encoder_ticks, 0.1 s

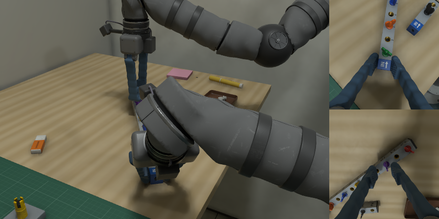R joints 51 -15 28 72 87 147 126, 635 -261 865, 0 0 -100, -46 -89 0, 29. L joints 45 12 -35 68 95 -101 -29, 624 24 820, 2 -59 -81, -100 -3 0, 24. Camera 686 507 1207, -14 -88 -46, -99 15 1
2623,1874,2361,2864,3038,3726,3478,29,2564,2190,1650,2822,3132,902,1720,24

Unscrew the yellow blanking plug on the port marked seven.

2627,1831,2352,2877,2993,3748,3352,29,2564,2191,1650,2823,3131,902,1722,0
